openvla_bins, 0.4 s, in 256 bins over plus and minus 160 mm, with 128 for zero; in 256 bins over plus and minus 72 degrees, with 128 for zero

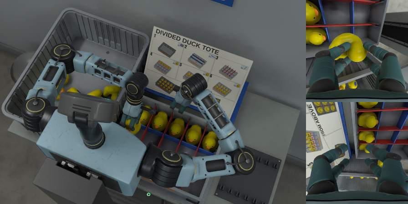R 106 -5 1589, -17 24 96, -43 85 -29, 36, tips 19 -26 131, 19 26 131, -19 26 131, -19 -26 131. L -90 86 1608, -14 69 71, -37 63 -68, 24, tips 19 20 130, 19 -20 130, -19 -20 131, -19 21 130. Base. Camera 1699, -1 -41 -91

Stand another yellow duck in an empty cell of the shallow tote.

128 128 128 128 128 128 84 128 128 128 128 128 128 128 128 128 128 128 128 128 133 139 128 128 129 22 128 128 128 128 128 128 128 128 128 128 128 128 128 128 128
